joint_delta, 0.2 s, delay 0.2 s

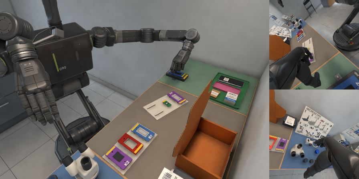R joints 123 46 -80 104 -100 99 -116, 508 -205 1104, 0 0 -100, 99 -17 0, 96, tips 15 -12 123, 21 106 124, 4 106 125, -13 107 122, -28 104 102. L joints 67 75 -45 65 114 -103 -90, 427 522 885, 0 0 -100, -11 99 0, 32, tips 16 -14 110, 16 -79 111, 6 -44 74, -10 -40 66, -21 -39 59. Torso joints 199. Base. Camera 948 -251 1438, -61 51 -61, 65 76 -2

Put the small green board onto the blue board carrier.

R500500500501500501501500 L550350486562442521613487t501490496i501508496m500500499r500500499l500500500 B500500500
